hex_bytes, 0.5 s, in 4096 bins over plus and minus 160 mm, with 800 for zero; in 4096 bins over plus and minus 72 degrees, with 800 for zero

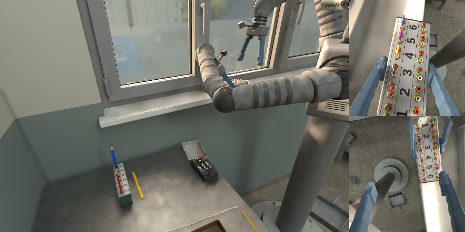R 373 216 979, -14 99 -6, -39 0 92, 124. L 286 357 1021, 59 77 25, 40 0 -92, 74. Camera 1428, -2 47 88, 100 5 0

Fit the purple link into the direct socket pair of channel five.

80080080080080080000B8018C875B8008008007AA
